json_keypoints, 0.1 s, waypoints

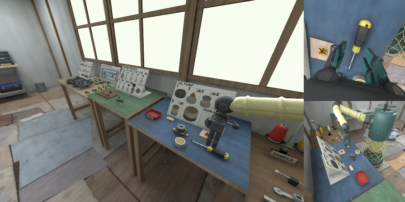R 614 -311 69, -1 1 -100, -81 59 1, 52. Base. Camera 141 3 552, 89 4 -46, 5 -100 0
{"arm": {"points": [614.6, -311.8, 189.4, 642.9, -331.7, 69.1, 585.0, -289.6, 69.8]}, "base": [0.0, 0.0, 0.000]}

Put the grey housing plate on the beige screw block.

{"arm": {"points": [677.1, -245.4, 215.2, 705.7, -264.9, 94.9, 648.3, -223.3, 95.4]}, "base": [-0.1, 0.1, 0.000]}
